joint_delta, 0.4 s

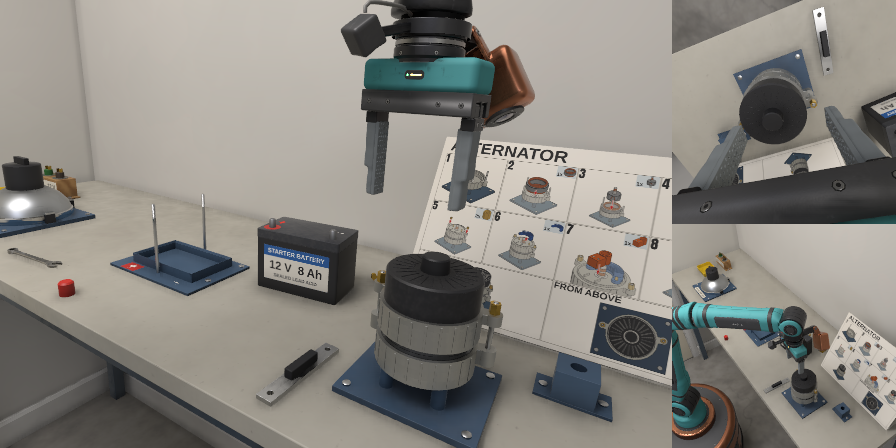R joints 35 3 82 0 94 -42, 569 -360 236, 0 0 -100, -11 99 0, 80. Base. Camera 214 -583 318, 71 65 -29, 69 -72 5

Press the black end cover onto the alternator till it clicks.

R501471507500524499500 B500500500
